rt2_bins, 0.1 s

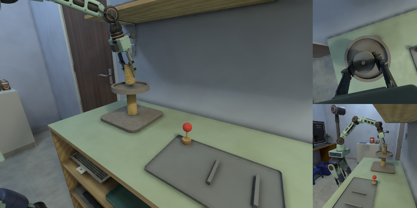R 666 -33 1127, 34 -1 -94, -3 -100 0, 56. Base. Camera 96 -641 1232, 75 56 -35, 59 -80 -1

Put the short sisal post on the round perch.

0 128 128 126 128 128 128 170 128 128 128
